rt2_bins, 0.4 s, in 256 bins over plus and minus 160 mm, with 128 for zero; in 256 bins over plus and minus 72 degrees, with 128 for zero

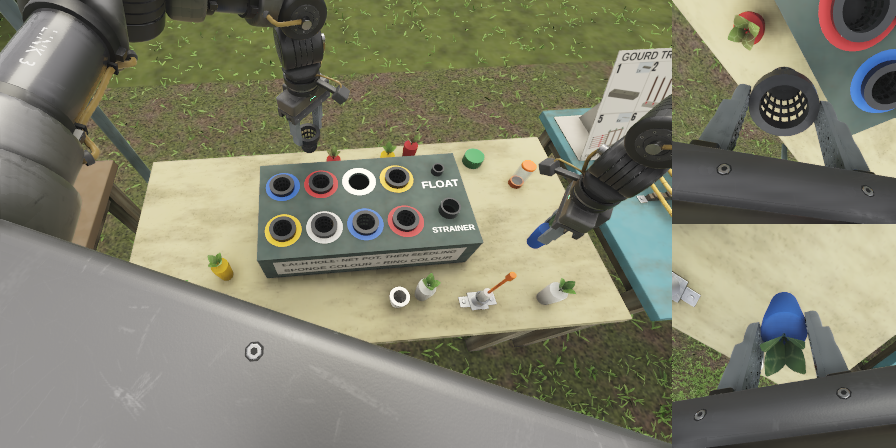R 548 -304 132, 1 0 -100, 96 -27 1, 37. L 613 252 178, 1 0 -100, -93 36 -1, 57. Base. Camera 113 21 723, 46 15 -87, 31 -95 0

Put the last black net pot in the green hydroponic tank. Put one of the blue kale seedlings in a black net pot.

0 125 176 156 128 128 131 175 107 62 137 128 128 141 129 128 128 128
